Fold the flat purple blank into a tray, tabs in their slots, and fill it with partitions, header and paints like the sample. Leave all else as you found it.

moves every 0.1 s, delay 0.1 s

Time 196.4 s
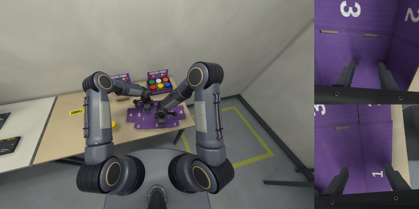C555 R507689336497599512506512401072e536559316 L487695367514599500494500600044e441580328 E499555

R496512485 L500509499
R499510494 L500509500
L500511500
L500512499
hold
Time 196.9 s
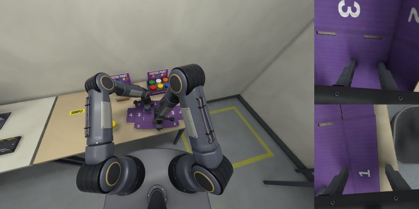C555 R505693333499599514505514401072e526560314 L487696368514599501494500600043e442582329 E499555

hold
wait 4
R500500501
hold
hold
hold
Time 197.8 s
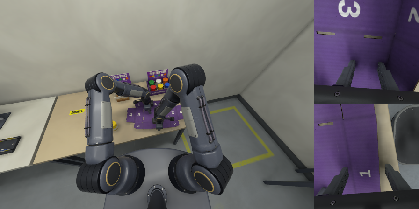C555 R505693333499599514506514401072e527560315 L487696368513599501494500600043e442581329 E499555

R500504503501499500500
R500509507
R499508509
R500502510
R500494509
R500488507
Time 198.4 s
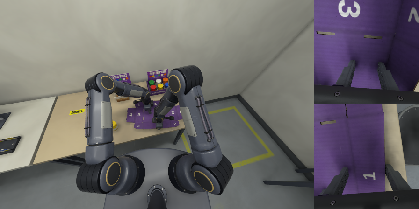C555 R505695337499599514506514401073e528563317 L487696369513599501494500600043e442581329 E499555

R499485508502500500500
R499484510504500501500
R499483512506500504500
R498483514506500507500
R498486520506501511500
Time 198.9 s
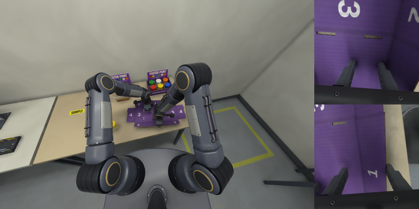C555 R505688340496598518506519402074e532557314 L487696369513599501493500600043e442582329 E499555

R498489526505501514500
R499494531503501514500
R500500531502501512500
R500503528501501508500
R499504524
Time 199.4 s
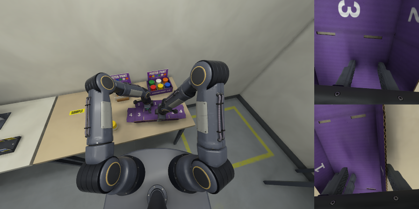C555 R504685351476595522501523403073e549561320 L487696369513599501493500600043e442582329 E499555

R499507522
R499510518
R500510513
R500509509
R500507506
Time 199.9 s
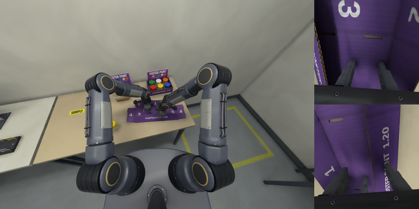C555 R504688359475594522500522403073e555567325 L487696369513599501493500600043e442582329 E499555

R501505504
R501498499
R501491492
R502486485502500498500
R502484481502500496500
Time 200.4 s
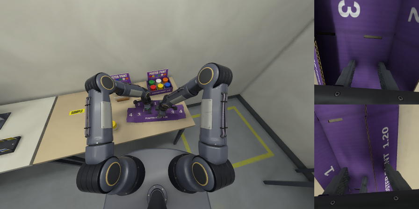C555 R504686356475594522500523403072e553563321 L487696369513599501493500600043e442581329 E499555

R503485477499499495500
R506486474496498495500
R512483478494499495500
R516479483493501495460
R519483489493512497460
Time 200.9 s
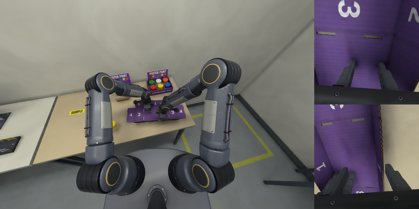C555 R508678345483597517503518402072e557555315 L487696369513599501493500600043e442582329 E499555

R522491491494523499460
R523498491495530499500
R524500492495532499500
R524501492495534500460
R525501492495534500460
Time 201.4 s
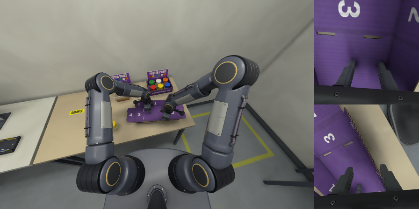C555 R521675341492599512454507412032e559550309 L487696369513599501493500600043e442582329 E499555

R524501492495532499468
R525501492495533499500
R524502491496533500500
R524502491496533500500
R523501492495532500500
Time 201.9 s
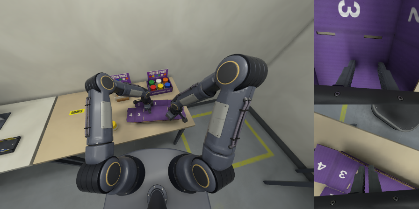C555 R532675337497600507415502447000e558547306 L487696369513599501493500600043e442582329 E499555

R523501492495532499500
R519501493496527499500e507499499
R514501494497520500500e508500499
R509500496498512500500
hold
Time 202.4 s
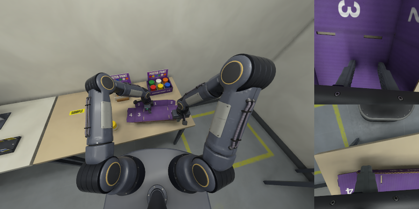C555 R542676333499600501400500492000e561547305 L487696369513599501493500600043e442582329 E499555

hold
hold
R501512502500499500500
R501525504500498500500
R501539503
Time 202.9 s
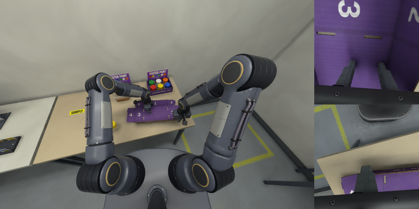C555 R542679334500600500400500493000e560550309 L487696369513599501493500600043e442582329 E499555

R500544503
R500534511
R499519521
R497506527
R494502530
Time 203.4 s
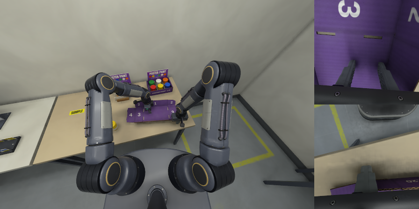C555 R542695340500600500400500492000e556562321 L487696369513599501493500600043e442581329 E499555

R490500530
R485499528
R479499523
R474499518
R470500511
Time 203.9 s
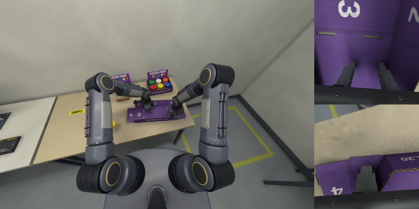C555 R535695354500600500400500492000e554567324 L487696369513599501493500600043e442581329 E499555

R468499505
R469500495
R472500487
R477500481
R482499480
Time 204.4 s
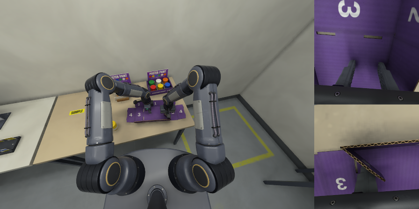C555 R520695353500600500400500492000e542567324 L487696369513599501493500600043e442581329 E499555

R490499487
R497500494
hold
hold
hold
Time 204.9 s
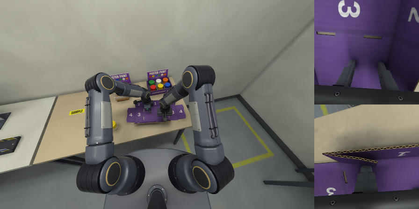C555 R516695349500600501400500492000e540566323 L487696369513599501493500600043e442581329 E499555

R509496509
R519493518
R530487519
R534480514
R533466507
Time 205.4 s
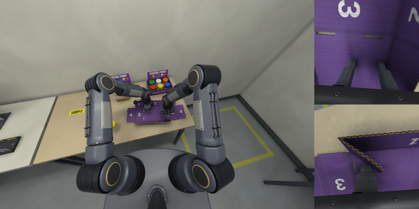C555 R525691355500600500400500492000e550564322 L487696369513599501493500600043e442581329 E499555

R527459505
R518466521
R511480541e516508506
R507494553
R505499557
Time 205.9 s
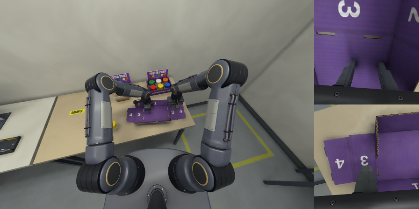C555 R535677367500600500400500492000e560562321 L487696369513599501494500600043e442582329 E499555

R504501556
R504504554
R503520543
R502536527
R501543508
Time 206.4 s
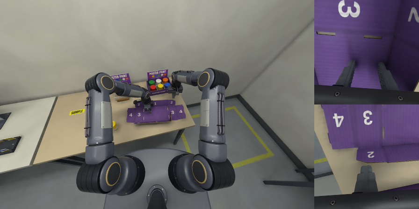C555 R537684393500600499400500492000e558582332 L487696368513599501494500600043e442582329 E499555

R501539495
R502525480
R502508470
R499500465
R495500464
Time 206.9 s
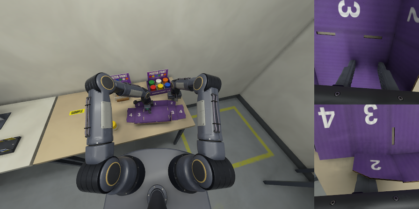C555 R538695385500600500400500492000e558581332 L487696368513599501494500600043e442582329 E499555

R486500468
R478499472
R472499478
R469499485
R467500495
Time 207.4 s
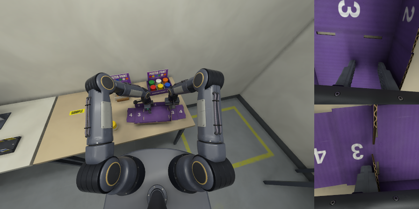C555 R529695372500600501400500492000e551575329 L487696369513599501494500600043e442582329 E499555

R467500505
R471499514
R476499517
R486499512
hold
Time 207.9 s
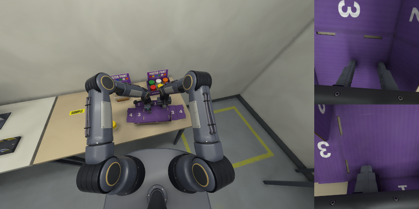C555 R514695376500600500400500492000e542579331 L487696369513599501494500600043e442582329 E499555

hold
hold
R500500500
R502499499
R510497493
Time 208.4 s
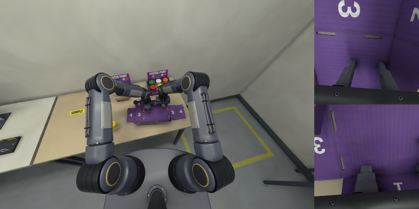C555 R514695376500600500400500492000e543579331 L487696369513599501494500600043e442582329 E499555

R520494487
R530488486
R534481490
R532469497
R526461502500498500540 L500509497
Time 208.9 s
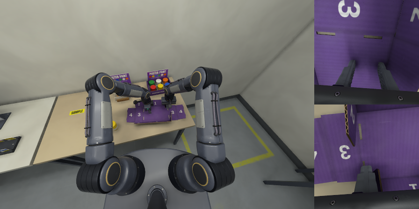C555 R528687371500600501400500492000e552569326 L487696369513599501494500600043e442582329 E499555

R512465502500489500540 L500498497
R499478497499479500540 L500483497
R490488493499471500540e509498498 L500462498
R488493491500467500540e507501500 L499448500500499500460
R487497491501466500540e504503502 L494457504500490500460
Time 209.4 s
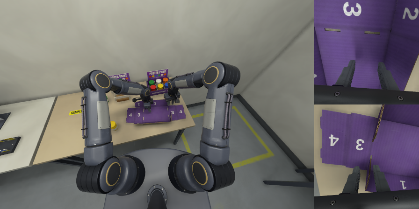C555 R528676370499600500411499455040e559563321 L487683368513599501494500600044e440573324 E499555

R486499491501467500540 L487472510499480501460
R484500491500466500540 L481486514498471502500
R485499491500466499539 L478495516497467502461
R485499491500465500500 L477499517497465502500
R485499491500466500500 L477500517497465502500
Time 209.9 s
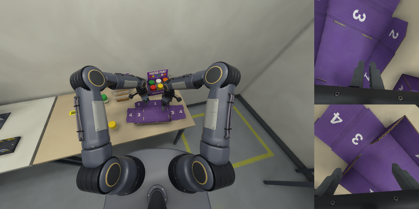C555 R521675366500600500453500412108e560564321 L478676375510599503447503585000e440568321 E499555

R485499491500466500500 L477500517498465503500
R486499491500467500500 L477500517498466503500
R488499492500472500500 L476500517498465503500
R490499494500478500500 L477500516498465502500
R494499496500488500500 L478500516498466502500
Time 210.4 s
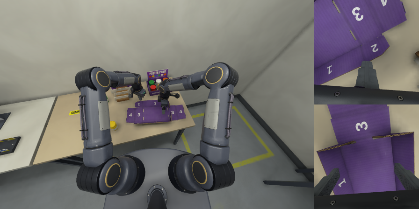C555 R514675362500600500504500400108e560566323 L466676384504600503407502538000e443570323 E499555

L478499516497466502500
L481499513498471502500
L485499510499477502500
L492500505499488501500
L497500501
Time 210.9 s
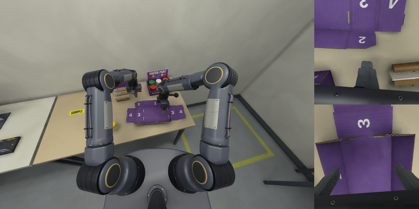C555 R513675362500600500508500400108e560566323 L457676391500600500400500492000e445575325 E499555

L499499499500500500500
hold
hold
L501500499
hold
L502500498
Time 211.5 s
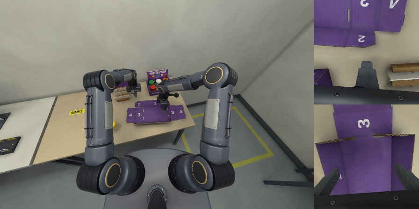C555 R513675362500600500508500400108e560566323 L457676391500600500400500492000e445575325 E499555

hold
hold
hold
R501509498501499500500
R501520498
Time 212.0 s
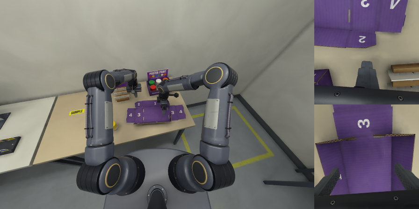C555 R513676362500600500508500400108e560567323 L458676390500600500400500492000e445575325 E499555

R500532498
R499537499
R500535499
R500528499
R500518499
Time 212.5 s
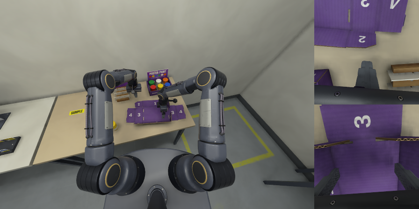C555 R513693361500600500508500400108e556576329 L458676390500600500400500492000e445575325 E499555

R500512499 L500501499
R500508499 L499511498
R500508499 L497524497
R500508499 L497538497
R500510499 L499544497501500500500
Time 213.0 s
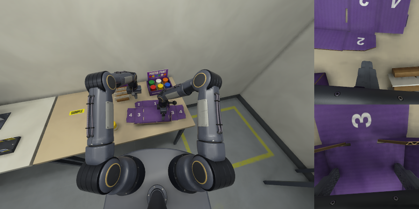C555 R513697362500600500509500400108e555579331 L457685390500600500400500492000e445580328 E499555

L501534489
L501519478
L502505472
L503501468e497482492
L506500467e500482492
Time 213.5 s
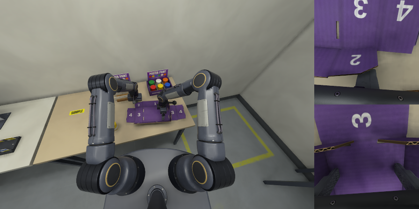C555 R513697362500600500509500400108e555579331 L457695380500600501400500492000e445579328 E499555

R500510499 L510499469e505484492
L517499473e511487494
L523499478
L527499484
L530499489
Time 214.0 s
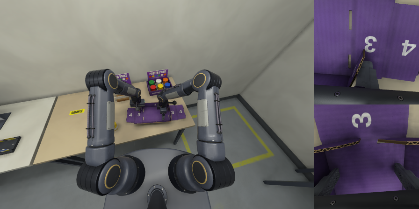C555 R513697362500600500509500400108e555579331 L467695367500600501400500492000e451572325 E499555

L531499497
L530500504
L527500511
L522499515
L513499511
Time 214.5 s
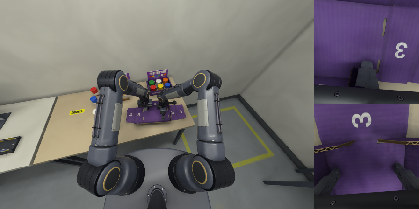C555 R513697362500600500508500400108e554579331 L481695370500600500400500492000e460575326 E499555

L505499504500500500500
hold
hold
hold
hold
L499499501
